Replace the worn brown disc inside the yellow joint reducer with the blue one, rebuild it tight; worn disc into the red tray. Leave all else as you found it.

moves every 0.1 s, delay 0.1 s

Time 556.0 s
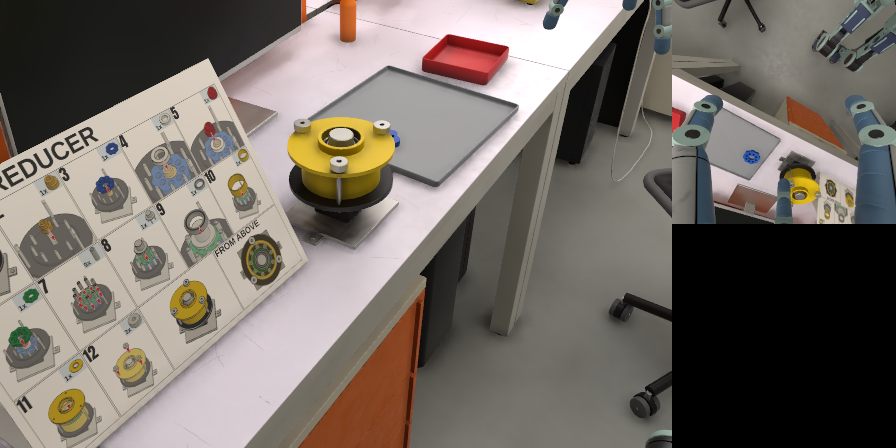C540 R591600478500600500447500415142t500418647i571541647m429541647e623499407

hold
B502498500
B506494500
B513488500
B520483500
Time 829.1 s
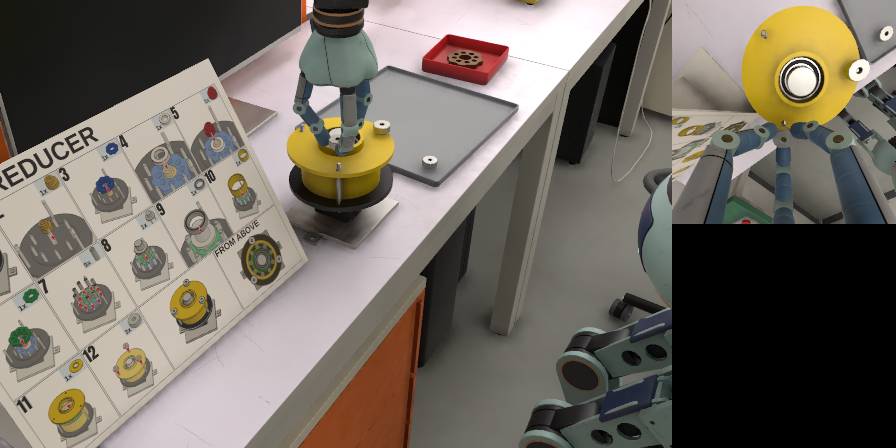C540 R501629450500600500597500477019t500483647i515508647m484508646e569512450

R501517500
R500515500
R500508500
Ri492493495
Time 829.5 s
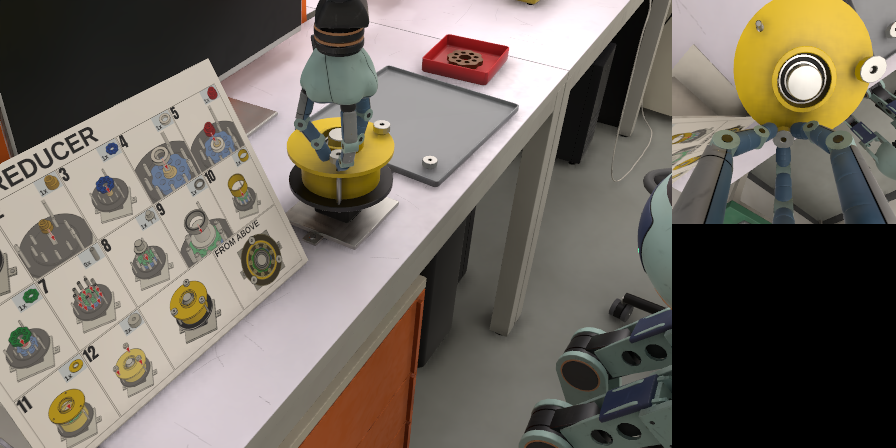C540 R501635450500600500597500477019t500483647i515508647m484508646e566514450

hold
hold
R499502500
R499504500
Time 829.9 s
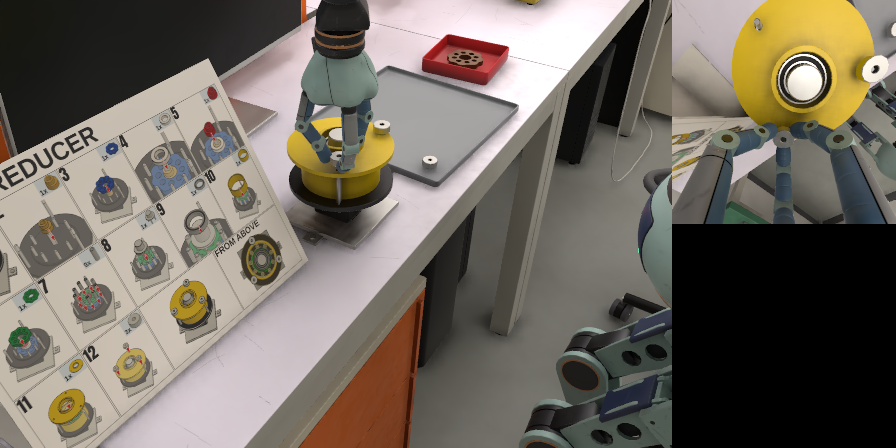C540 R501635450500600500597500477019t500483647i515508646m484508646e566515450

hold
hold
hold
R499500501500511500500t500509496i491493495m509493495
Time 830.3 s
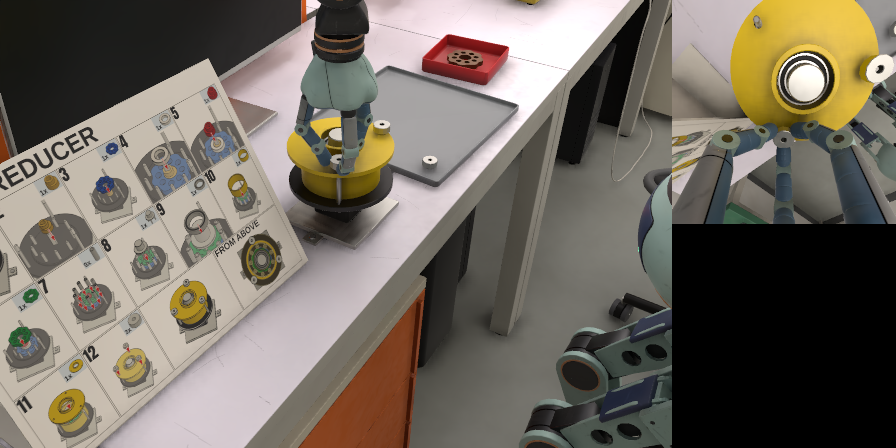C540 R501636450500600500597500477019t500483647i515508646m484509646e566515450

R499500501500525500500t500510495i490492494m510492494
R500500501500539500500t500511495i488491494m512491494
R500500501500550500500i487491493m512491493
R500500500500554500500t500511495
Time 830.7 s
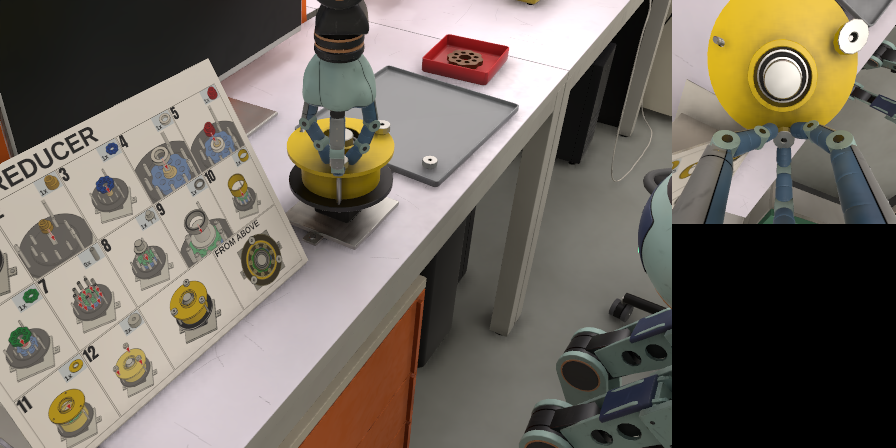C540 R501636450500600500578500438019t500484646i515508646m484509646e565515450

R500500500500555500500m512490493
R500500500500556500500
R500500500500555500500
R500500500500555500500
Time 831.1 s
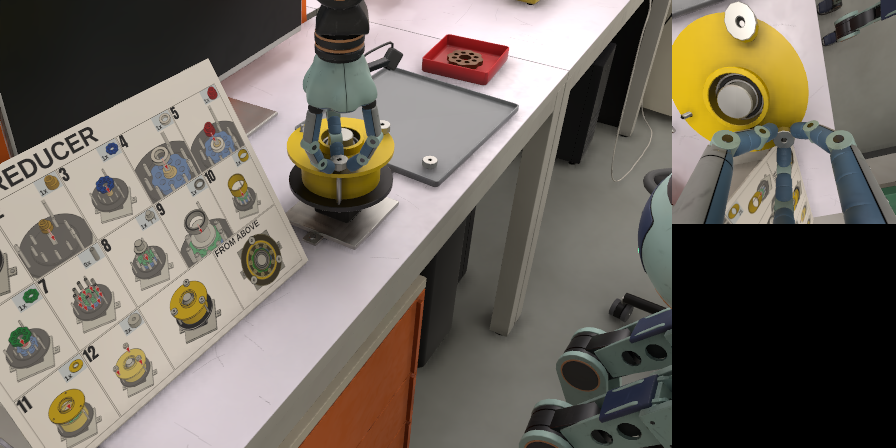C540 R501636450500600500508500400019t500484646i515508646m484509646e565515450

R500500500500555500500
R500500500500555500500
R499500500500555500500
R499500500500555500500
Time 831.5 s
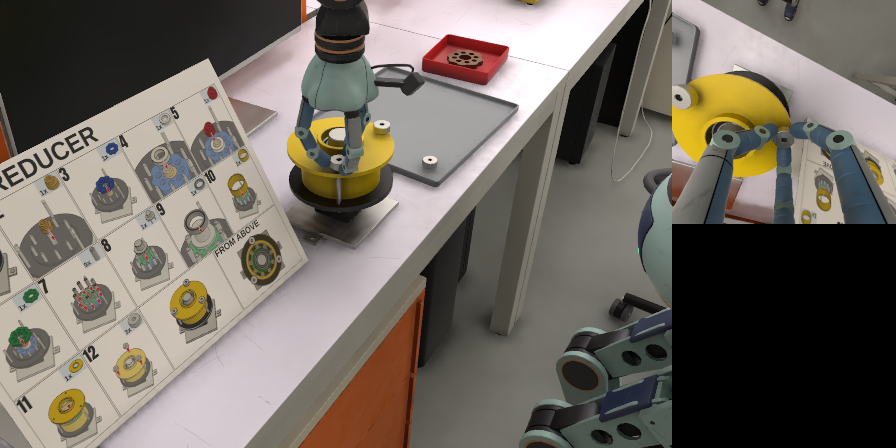C540 R501636450500600500432500427019t500483646i515508646m484509646e566515450

R500500500500555501500
R500500500500556501500
R499500500500555500500
R499500500500555500500
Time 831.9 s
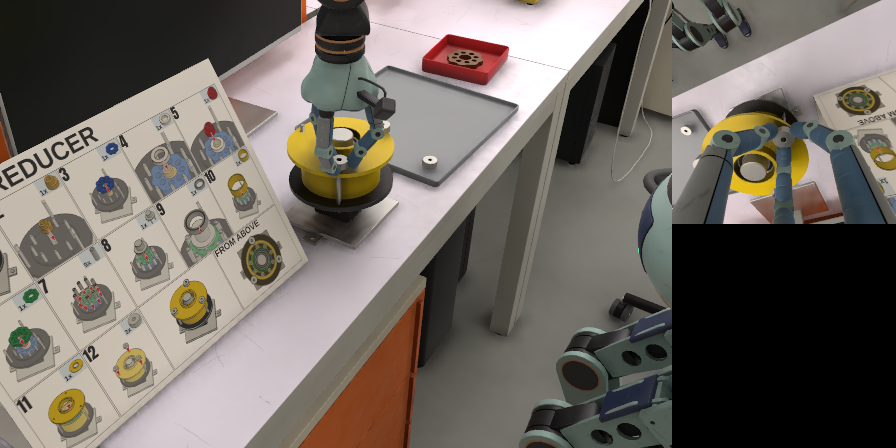C540 R501636450500600500400500501019t500483646i515508646m484509646e566515450

R499500500500555500500
R500500500500555500500
R500500500500555500500
R500500500500555501500
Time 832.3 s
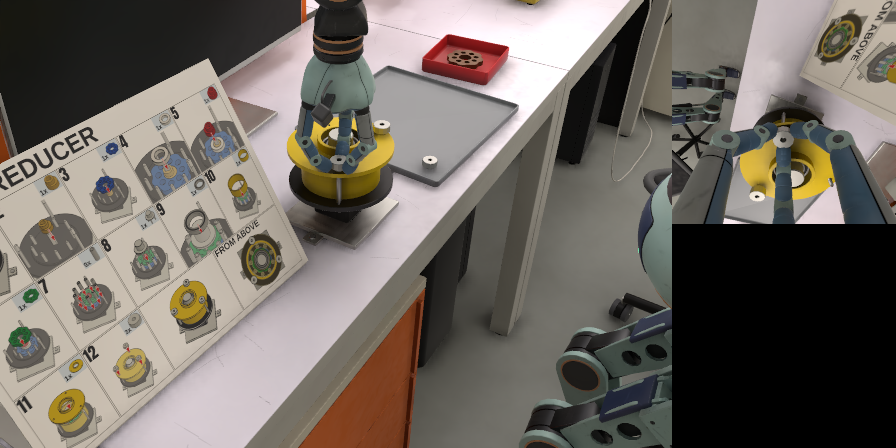C540 R501636450500600500433500574019t500483646i515508646m484509646e565515450

R500500501500555501500
R499500501500556500500
R499500500500555500500
R500500500500555501500
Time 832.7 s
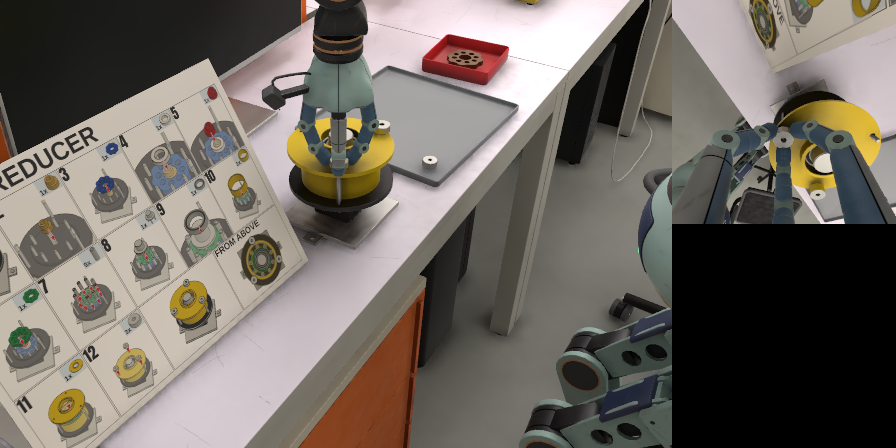C540 R501636450500600500509500600019t500483646i515508646m484508646e565515450

R500500500500555501500
R500500500500555500500
R500500500500553500500
R499500500500544500500
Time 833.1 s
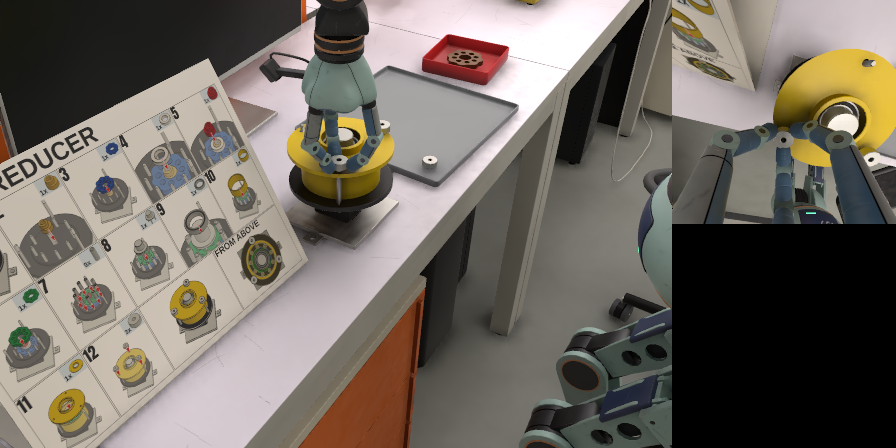C540 R501637450500600500579500562019t500483646i515508646m484508646e565515450

R499500500500532500500
R499500500500517500500
R499500500500506500500
hold
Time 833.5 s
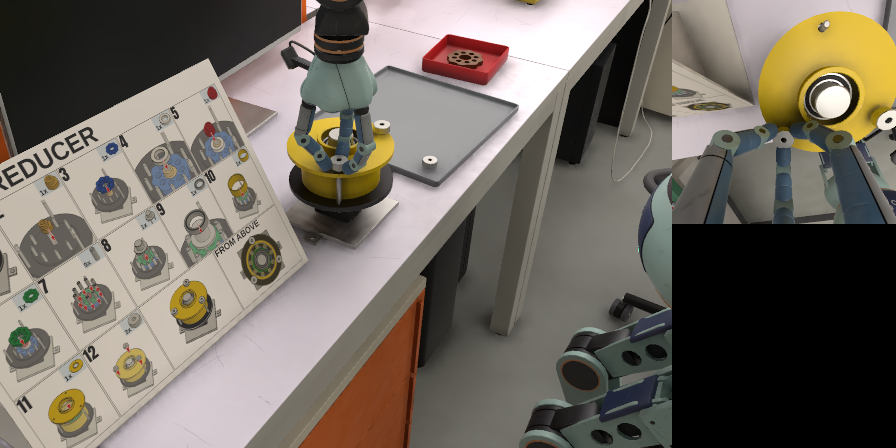C540 R501637450500600500597500526019t500483646i515508646m484509646e565515450

hold
R499500500500497500500t500509496i491494495m509493495
R499500500500492500500t500503499i497498499m503497499
R499500500500482500500t500499500i501500500m499501500
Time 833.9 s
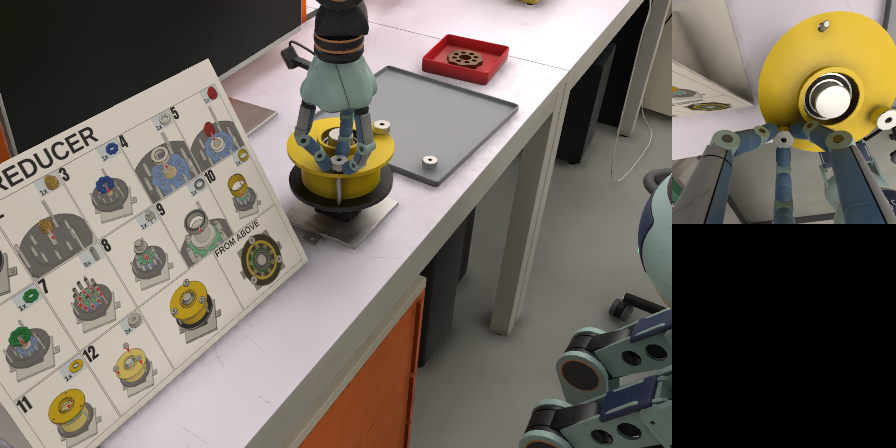C540 R501637450500600500596500528019t500483646i515508646m484509646e565515450

R500499500500470500500t500497500i503501500m498502500
R500499500500458500500t500496500i504501500m498502500
R501499500500449500500
R500500500500444500500
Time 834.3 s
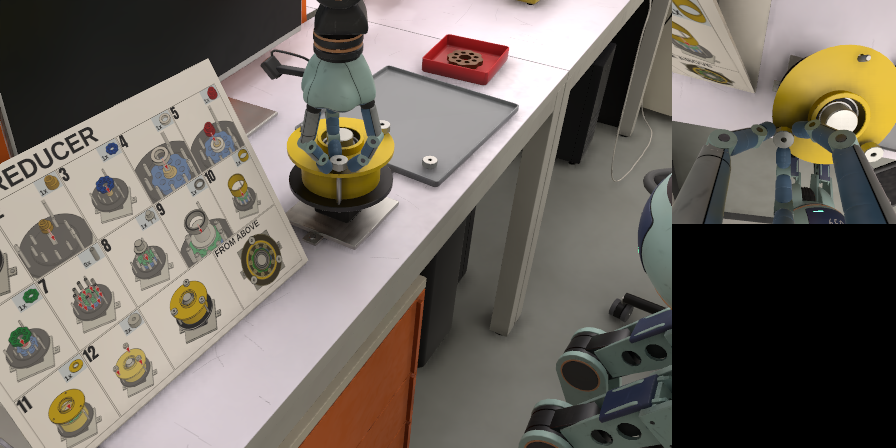C540 R501636450500600500570500571025t500480647i518510647m481510646e565515450

R500500500500443500500t500499500
R500500500500443500500t500499500i501501500
R500500500500443500500
R500500500500443500500
